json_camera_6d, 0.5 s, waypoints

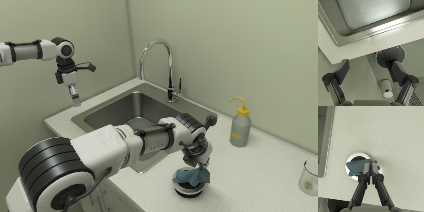R 137 175 786, 31 53 79, 81 29 -51, 2. L -339 -24 1034, 5 84 54, 42 47 -77, 96. Camera 1632, -5 -84 -54
{"right": {"position": [0.137, 0.175, 0.786], "rotation": [0.500, -0.797, 0.337, 0.809, 0.291, -0.511], "gripper": 0.002}, "left": {"position": [-0.339, -0.024, 1.034], "rotation": [0.906, -0.264, 0.330, 0.420, 0.474, -0.774], "gripper": 0.096}}

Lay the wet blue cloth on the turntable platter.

{"right": {"position": [0.171, 0.239, 0.800], "rotation": [0.501, -0.798, 0.336, 0.806, 0.288, -0.517], "gripper": 0.005}, "left": {"position": [-0.339, -0.024, 1.034], "rotation": [0.906, -0.264, 0.330, 0.420, 0.473, -0.774], "gripper": 0.096}}
